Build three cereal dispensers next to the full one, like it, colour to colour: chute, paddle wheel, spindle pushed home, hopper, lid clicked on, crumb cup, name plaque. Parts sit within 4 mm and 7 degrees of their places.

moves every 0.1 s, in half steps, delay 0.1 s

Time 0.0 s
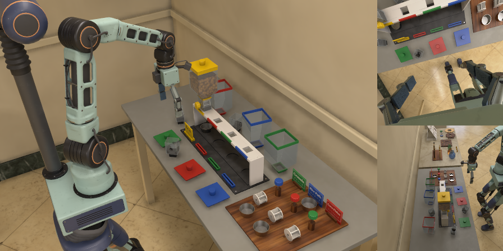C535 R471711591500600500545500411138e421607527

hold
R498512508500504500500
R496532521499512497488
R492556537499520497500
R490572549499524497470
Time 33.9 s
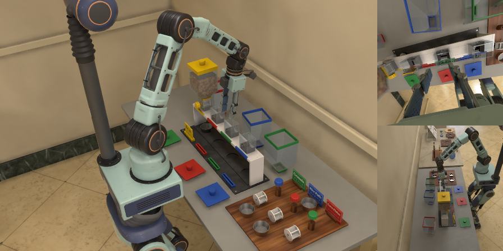C535 R530734610483598505546513412050e488617556

R534492405510500512486
R534498405511500510500
R535502403511500508487
R534508405514502507500
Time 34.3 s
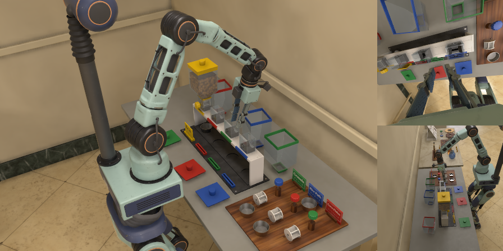C535 R538732589475596513545523414030e492615545

R534518409515502506500
R533534411514502503500
R529548418512502502500
R528562429511502501500
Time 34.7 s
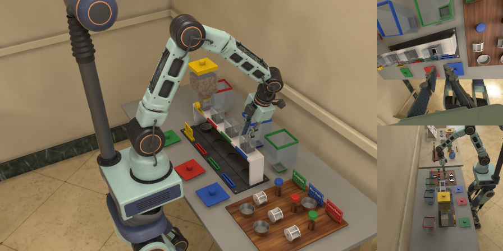C535 R545738569472593525542535416023e500617537

R525574436512504499500
R523578440512504499500
R524580438510504498490
R525580439509504496500e561548466
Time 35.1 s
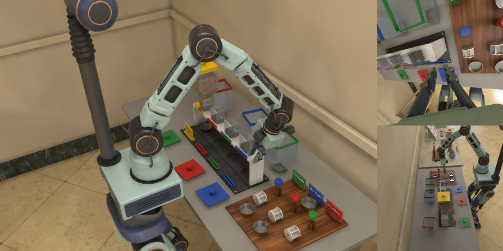C535 R550754555472590534540543419023e514626530

R522576441510504494500e556550462
R520576440510504494500
R520572445509504496500
R518556457507502495500
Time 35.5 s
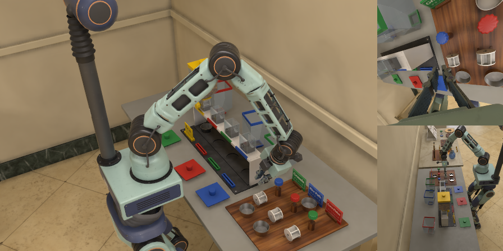C535 R555771542476587542539548422013e526638520

R511538470505502496500
R506518485
R502506496
R500500500500500500500
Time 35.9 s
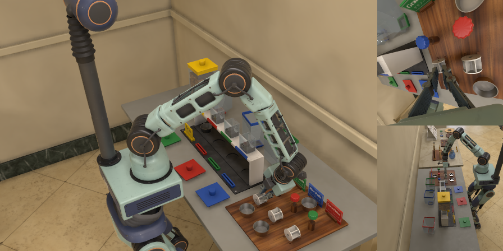C535 R558778536478586545539550423013e529642516

hold
hold
R497512510496500498500
R493522517495500497500
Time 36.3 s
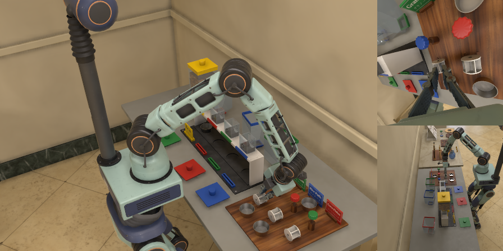C535 R558779536478587545539550423013e529643516

R491528518
R493524512
R496514507
hold
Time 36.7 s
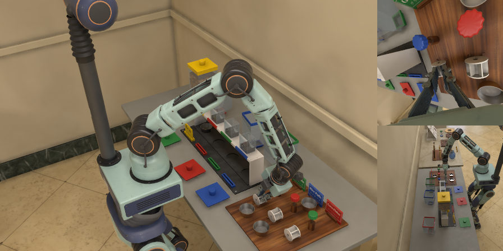C535 R556784540479588543539548422013e531645517

hold
R500500500500500500487
hold
hold
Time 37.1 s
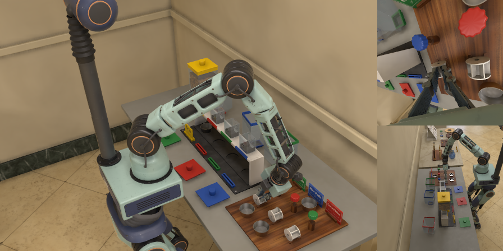C535 R556784540479588543539548422008e531645517

hold
hold
hold
hold
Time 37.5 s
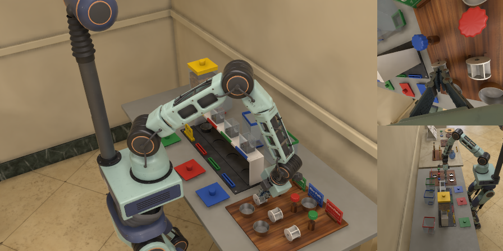C535 R556784540479588543539548422001e531645517

hold
R498476504497500501500
R497450510497498501500
R491426525496498503500
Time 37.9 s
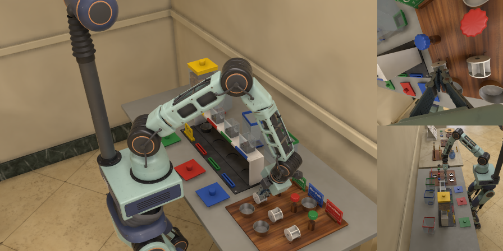C535 R556779541479588542540547421001e528641519

R485414537494496503500
R482408543491496504500
R482404547493496505500
R482406547493496505500
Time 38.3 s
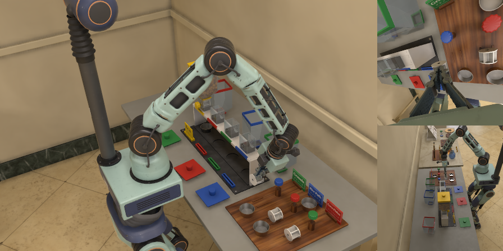C535 R552759550476590536541544420001e515627528

R482408547492496503500
R480408551492496503500
R477412556491496504500
R476422562487496502500
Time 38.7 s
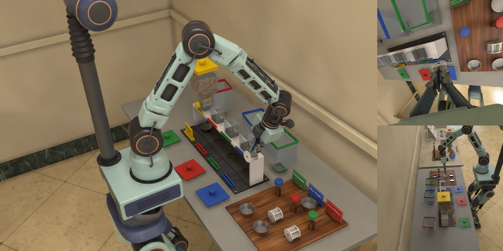C535 R548739561473592529542539418001e500617534

R473430572487494500500
R468448583486496497500
R465466592484496496500
R464482599483496493500
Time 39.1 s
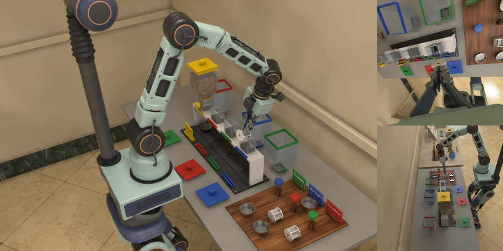C535 R541727579474595517546528416001e490613540

R464492599484498492500
R464496599487500491500
R464498599489500487500
R463496600491500484500
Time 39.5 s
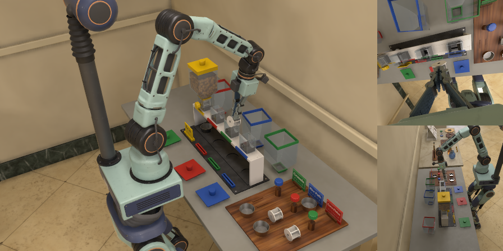C535 R533726600481598506548514414001e486613549

R463496600493502483500
R465498597495504484500
R465502601497504480500
R464504603500504479500e471514550
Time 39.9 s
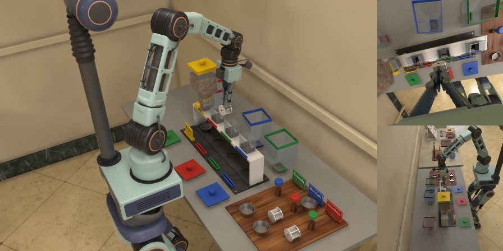C535 R525725622495600501548503412001e481616559

R462504598503504481500e469516549
R470508583507504483500
R477514565505504487500
R487526538504502493500
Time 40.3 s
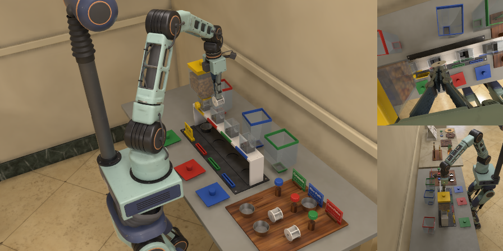C535 R517727641508600503545499411001e476619569

R495534513
R503524499
R501508498
hold
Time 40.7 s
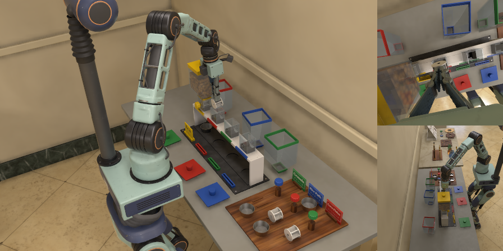C535 R517732643508600504545500411001e476621571

hold
R501506498501500498500
R501512498
R501514498
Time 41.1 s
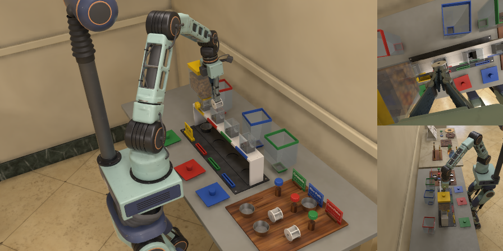C535 R517733643509599504545500411001e476621571

R500510500
R496506498
R495502497
R496502498
